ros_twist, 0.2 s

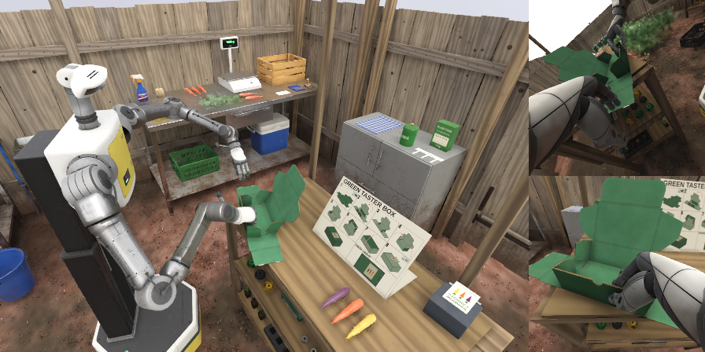R 563 -65 921, -1 50 -86, 100 2 1, 0, tips 17 41 133, 24 54 134, 5 54 134, -11 54 130. L 586 286 914, 4 -16 -99, -26 95 -16, 58, tips 13 -13 134, 24 -88 135, 7 -87 135, -12 -88 131. Base. Camera 443 -1024 1822, 17 80 -57, 98 -21 0

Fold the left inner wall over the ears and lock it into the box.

right_twist: {linear: {x: 0.000, y: 0.002, z: 0.000}, angular: {x: 0.00, y: 0.00, z: 0.00}}
right_gripper: {position: 0.000}
right_thumb: {thumb_x: 0.000, thumb_y: 0.000, thumb_z: 0.000}
right_index: {index_x: 0.000, index_y: 0.000, index_z: 0.000}
right_middle: {middle_x: -0.001, middle_y: -0.006, middle_z: -0.006}
right_ring: {ring_x: 0.000, ring_y: 0.000, ring_z: 0.000}
left_twist: {linear: {x: 0.002, y: 0.014, z: -0.090}, angular: {x: -0.64, y: -0.11, z: -0.23}}
left_gripper: {position: 0.058}
left_thumb: {thumb_x: 0.000, thumb_y: 0.000, thumb_z: 0.000}
left_index: {index_x: 0.000, index_y: 0.000, index_z: 0.000}
left_middle: {middle_x: 0.000, middle_y: 0.000, middle_z: 0.000}
left_ring: {ring_x: 0.000, ring_y: 0.000, ring_z: 0.000}
cmd_vel: {linear: {x: 0.000, y: 0.000}, angular: {z: 0.00}}
